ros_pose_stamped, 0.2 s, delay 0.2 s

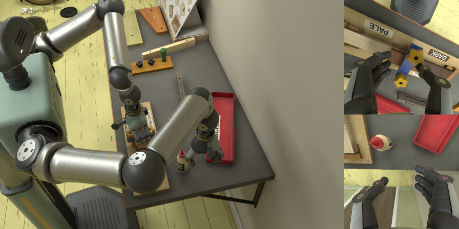R 565 -269 159, -1 1 -100, 100 -1 -1, 60, tips 0 -39 145, 23 38 147, 0 38 147, -23 38 147. L 377 -40 107, -1 0 -100, -22 98 0, 55, tips 0 41 146, 23 -31 146, 0 -32 147, -23 -31 147. Base. Camera 310 -831 1132, 17 63 -76, 95 -31 -5
right_pose: {position: {x: 0.5647, y: -0.2691, z: 0.1586}, orientation: {x: -0.710, y: -0.704, z: -0.001, w: 0.008}}
right_gripper: {position: 0.0596}
right_thumb: {thumb_x: 0.0000, thumb_y: -0.0394, thumb_z: 0.1449}
right_index: {index_x: 0.0230, index_y: 0.0375, index_z: 0.1468}
right_middle: {middle_x: 0.0000, middle_y: 0.0379, middle_z: 0.1465}
right_ring: {ring_x: -0.0230, ring_y: 0.0380, ring_z: 0.1466}
left_pose: {position: {x: 0.3770, y: -0.0396, z: 0.1066}, orientation: {x: 0.111, y: -0.994, z: 0.001, w: 0.004}}
left_gripper: {position: 0.0549}
left_thumb: {thumb_x: 0.0000, thumb_y: 0.0409, thumb_z: 0.1457}
left_index: {index_x: 0.0230, index_y: -0.0309, index_z: 0.1465}
left_middle: {middle_x: 0.0000, middle_y: -0.0317, middle_z: 0.1468}
left_ring: {ring_x: -0.0230, ring_y: -0.0314, ring_z: 0.1469}
base: {forward: 0.0000, left: 0.0000, turn_left: 0.000}

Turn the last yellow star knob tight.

right_pose: {position: {x: 0.5622, y: -0.2702, z: 0.1603}, orientation: {x: -0.710, y: -0.704, z: -0.003, w: 0.007}}
right_gripper: {position: 0.0605}
right_thumb: {thumb_x: 0.0000, thumb_y: -0.0403, thumb_z: 0.1449}
right_middle: {middle_x: 0.0000, middle_y: 0.0384, middle_z: 0.1465}
right_ring: {ring_x: -0.0230, ring_y: 0.0384, ring_z: 0.1466}
left_pose: {position: {x: 0.3664, y: -0.0690, z: 0.1075}, orientation: {x: 0.109, y: -0.994, z: 0.002, w: 0.001}}
left_gripper: {position: 0.0451}
left_thumb: {thumb_x: 0.0000, thumb_y: 0.0307, thumb_z: 0.1448}
left_index: {index_x: 0.0230, index_y: -0.0312, index_z: 0.1465}
left_middle: {middle_x: 0.0000, middle_y: -0.0321, middle_z: 0.1470}
left_ring: {ring_x: -0.0230, ring_y: -0.0318, ring_z: 0.1469}
base: {forward: 0.0000, left: -0.0004, turn_left: 0.000}
